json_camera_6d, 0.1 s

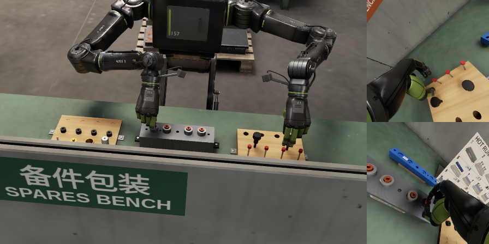R -105 11 1441, -3 73 68, -8 67 -73, 4, tips 18 33 106, 18 60 108, 6 44 67, -10 40 60, -21 37 55. L 334 49 1337, -4 73 68, 7 -68 73, 37, tips 15 -21 124, 24 -73 125, 6 -72 125, -10 -40 66, -21 -39 59. Base. Camera 1869, 4 -73 -68
{"right": {"position": [-0.105, 0.011, 1.441], "rotation": [0.996, 0.082, -0.040, -0.085, 0.673, -0.734], "gripper": 0.004, "thumb": [0.018, 0.033, 0.106], "index": [0.018, 0.060, 0.108], "middle": [0.006, 0.044, 0.067], "ring": [-0.010, 0.040, 0.060], "little": [-0.021, 0.037, 0.055]}, "left": {"position": [0.334, 0.049, 1.337], "rotation": [-0.997, -0.078, 0.029, 0.074, -0.675, 0.734], "gripper": 0.037, "thumb": [0.015, -0.021, 0.124], "index": [0.024, -0.073, 0.125], "middle": [0.006, -0.072, 0.125], "ring": [-0.010, -0.040, 0.066], "little": [-0.021, -0.039, 0.059]}, "base": [0.000, 0.000, 0.000]}

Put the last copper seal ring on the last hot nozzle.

{"right": {"position": [-0.106, 0.012, 1.442], "rotation": [0.996, 0.079, -0.043, -0.085, 0.667, -0.740], "gripper": 0.001, "thumb": [0.018, 0.035, 0.104], "index": [0.018, 0.056, 0.106], "middle": [0.006, 0.044, 0.066], "ring": [-0.010, 0.040, 0.060], "little": [-0.020, 0.037, 0.055]}, "left": {"position": [0.334, 0.049, 1.337], "rotation": [-0.997, -0.077, 0.030, 0.074, -0.675, 0.734], "gripper": 0.036, "thumb": [0.015, -0.021, 0.124], "index": [0.023, -0.073, 0.125], "middle": [0.006, -0.072, 0.125], "ring": [-0.010, -0.040, 0.066], "little": [-0.021, -0.039, 0.059]}, "base": [0.000, 0.000, 0.000]}
